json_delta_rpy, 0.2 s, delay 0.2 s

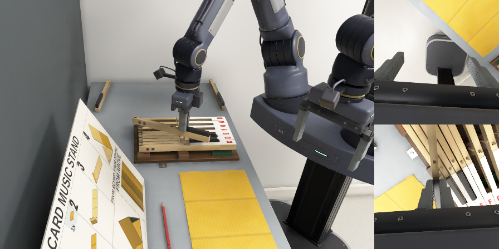R 427 -256 901, 0 0 -100, -89 -46 -1, 10. L 428 145 1057, 0 0 -100, 0 -100 0, 110. Base. Camera 1021 337 1444, -60 -59 -54, -73 68 7

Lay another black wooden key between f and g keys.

{"right": {"position": {"x": -24.9, "y": -14.9, "z": -4.4}, "rotation": {"roll": 0.2, "pitch": -0.2, "yaw": 8.3}, "grip": 0.00}}
